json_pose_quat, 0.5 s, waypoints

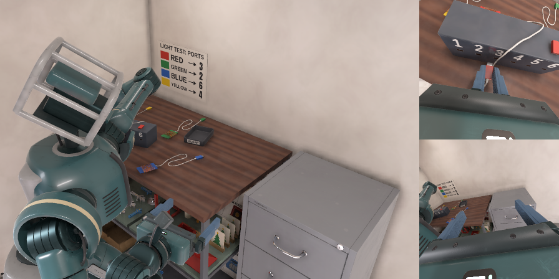R 345 -203 304, 49 87 -7, 87 -49 -2, 110. L -55 604 50, 28 66 -69, 92 -39 0, 17. Base. Camera 371 -824 842, 1 87 -49, 100 0 3
{"right": {"position": [0.345, -0.203, 0.304], "rotation": [0.349, -0.635, -0.362, -0.586], "gripper": 0.110}, "left": {"position": [-0.055, 0.604, 0.050], "rotation": [0.218, -0.767, -0.509, -0.324], "gripper": 0.017}, "base": [0.000, 0.000, 0.000]}

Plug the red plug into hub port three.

{"right": {"position": [0.345, -0.204, 0.305], "rotation": [0.349, -0.635, -0.363, -0.586]}, "left": {"position": [-0.043, 0.610, 0.046], "rotation": [0.221, -0.764, -0.511, -0.326], "gripper": 0.000}}
